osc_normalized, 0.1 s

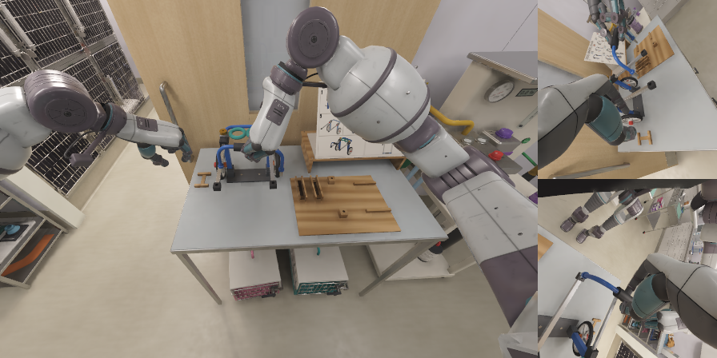R 524 21 1228, 47 44 -77, -88 30 -36, 6, tips 21 39 153, 24 76 154, 9 55 79. L 563 243 1162, 33 11 -94, -33 94 0, 18, tips 21 -31 153, 23 -85 155, 8 -54 93. Head -3 47. Camera 124 -3 1537, 68 -4 -73, -5 -100 0

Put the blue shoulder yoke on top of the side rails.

[-0.009, 0.031, -0.042, -0.001, 0.002, 0.024, 1.00, 0.000, 0.000, 0.000, 0.000, 0.000, 0.000, 0.000, 0.000, 0.000, 0.000, 0.000, 0.000, 0.000, 0.000, 0.000, 0.69, 0.000, 0.000, 0.000, 0.000, 0.000, 0.000, 0.000, 0.000, 0.000, 0.000, 0.000]
